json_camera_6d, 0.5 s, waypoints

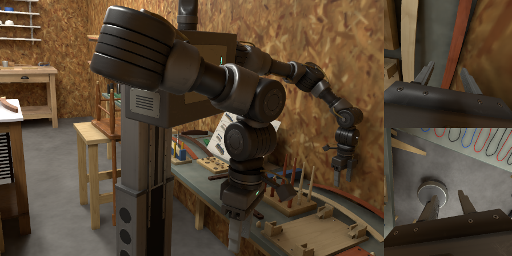R 96 221 657, -5 96 26, -50 20 -84, 48. L 648 228 1408, 6 94 33, 87 -21 44, 64. Base. Camera 667, 5 -96 -27
{"right": {"position": [0.096, 0.221, 0.657], "rotation": [0.867, 0.173, -0.467, -0.496, 0.205, -0.844], "gripper": 0.048}, "left": {"position": [0.648, 0.228, 1.408], "rotation": [-0.481, -0.261, 0.837, 0.874, -0.214, 0.436], "gripper": 0.064}, "base": [0.000, 0.000, 0.000]}

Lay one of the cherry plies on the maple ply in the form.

{"right": {"position": [0.096, 0.221, 0.657], "rotation": [0.867, 0.173, -0.467, -0.496, 0.205, -0.844], "gripper": 0.048}, "left": {"position": [0.674, 0.284, 1.384], "rotation": [-0.482, -0.263, 0.836, 0.871, -0.243, 0.426], "gripper": 0.064}, "base": [0.000, 0.000, 0.000]}
